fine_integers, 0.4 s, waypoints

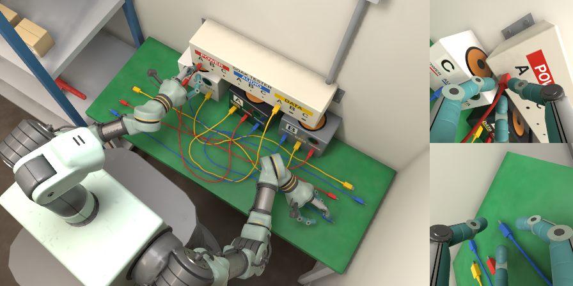R 469 -365 46, 6 -82 -57, -4 57 -82, 44, tips 0 -30 146, 26 15 146, -26 15 146. L 544 217 216, 96 10 -27, 27 3 96, 21, tips 0 19 146, 16 -9 146, -16 -9 147. Base. Camera 60 -323 1372, 27 26 -93, 63 -77 -3
46891,-36480,4590,-1016,27559,-14378,4427,0,-3001,14643,2624,1502,14635,-2610,1513,14596,54361,21651,21564,13482,14976,11337,2110,0,1853,14642,1632,-920,14629,-1590,-924,14692,0,0,0

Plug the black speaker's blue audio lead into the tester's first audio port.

46879,-36495,4573,-1015,27560,-14375,4452,0,-2960,14641,2660,1557,14633,-2599,1496,14596,54512,21761,21762,13478,14983,11337,531,0,1147,14640,959,-576,14631,-736,-420,14674,25,3,-3
